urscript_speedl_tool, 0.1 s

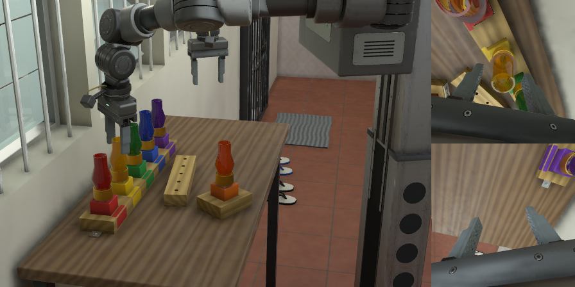R -26 500 1777, 0 100 1, -96 0 -29, 68. L -240 549 1386, -4 100 6, -59 -7 80, 59. Base. Camera 1511, 0 37 93, 100 1 0

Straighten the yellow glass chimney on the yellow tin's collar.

speedl(in_tool([0.000, 0.000, 0.000, 0.00, 0.00, 0.00]), a=5) # right
rq_move(98) # right
speedl(in_tool([-0.004, 0.002, 0.013, 0.00, 0.00, 0.00]), a=5) # left
rq_move(201) # left
set_base([0.000, 0.000, 0.00])
